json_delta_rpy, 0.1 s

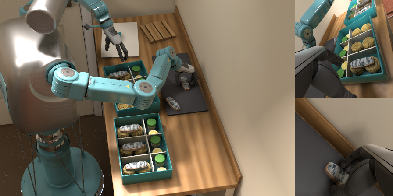R 654 -184 25, 0 0 -100, 96 -28 0, 44, tips 15 17 124, 21 76 125, 4 76 125. L 398 57 118, 0 0 -100, -36 93 -1, 96, tips 15 11 123, 21 -103 125, 4 -105 125. Base. Camera -163 -1390 1386, 32 62 -71, 89 -45 0

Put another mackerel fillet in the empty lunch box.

{"right": {"grip": 0.38, "thumb": {"thumb_x": -1.0, "thumb_y": -7.9, "thumb_z": 0.9}, "index": {"index_x": 0.0, "index_y": 4.3, "index_z": 0.9}, "middle": {"middle_x": 0.0, "middle_y": 2.2, "middle_z": 0.8}}}
